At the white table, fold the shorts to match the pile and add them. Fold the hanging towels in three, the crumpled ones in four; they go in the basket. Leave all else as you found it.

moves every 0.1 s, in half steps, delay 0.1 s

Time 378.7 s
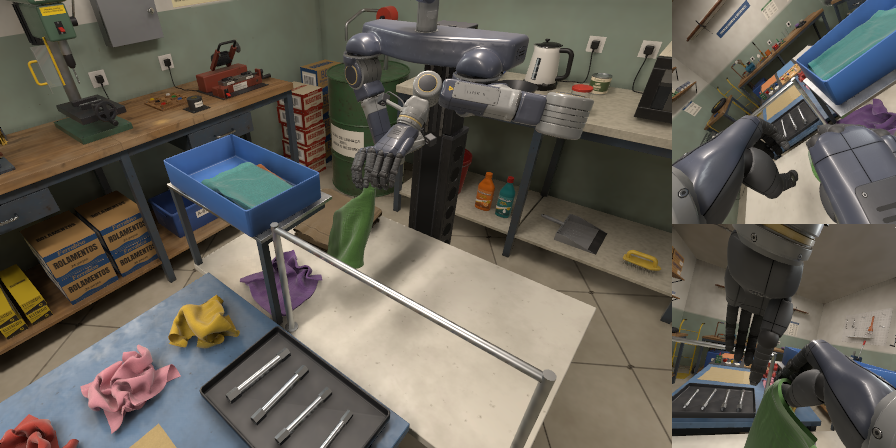C536 R509626466464558427433429477000t516538625i521551626m503547626r487547621l472549609e537660575 L518620459488598487566518573032t515477624i521430625m504430625r488431621l473429610e615582456

Li500501500
hold
hold
hold
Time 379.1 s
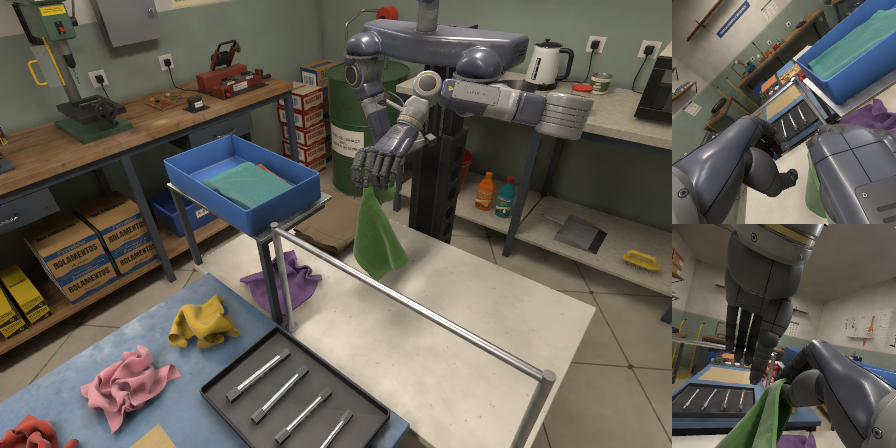C536 R509626466464558427433429477000t516538625i521551626m503547626r487547621l472549609e537660575 L518620459488598487566518573030t515476624i521431625m504431625r488430621l473429610e615582456

hold
hold
hold
L504486498500502500500t500509500i500491500m500491500r500491500l500490500
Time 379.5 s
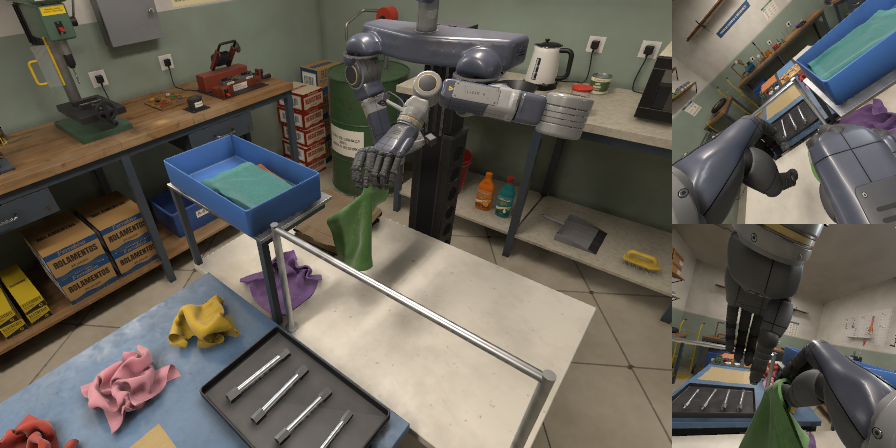C536 R509626466464558427433429477000t516538625i521551626m503547626r487547621l472549609e537660575 L518620459488598487566518573030t515476624i521431625m504431625r488430621l473429610e615582456

L509474491500504500500t500516500i500484500m500484500r500486501l500483500
L515464483500508500500r500486500
L520462480500510500500l500494499
R502498504500498500500 L526474474500512500500
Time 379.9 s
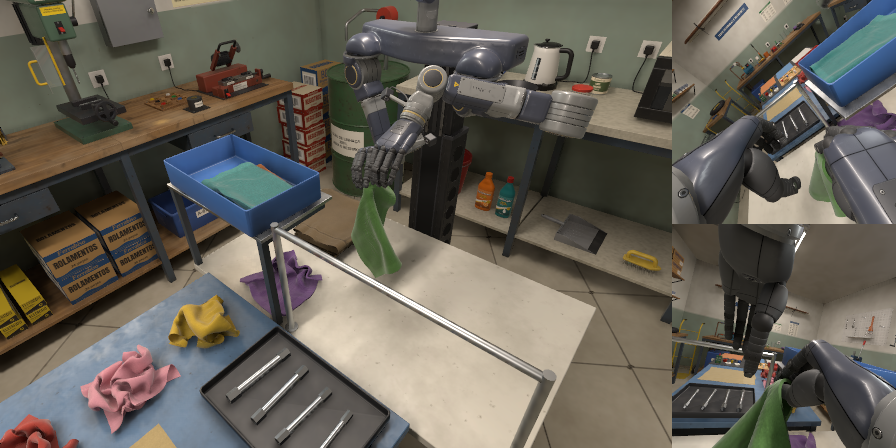C536 R509626466464558427433429477000t516538625i521551626m503547626r487547621l472549609e537660575 L520615456488598488568518571057t515489624i521417625m504417625r488417622l472413610e619582457

R502498504503494502500 L533490472498514499500
R502500501509488504500 L538498471499514502500e552528530
R502502501514482505500 L543500472500514500500e555530533
R505502504515478506500 L544502470500514500500
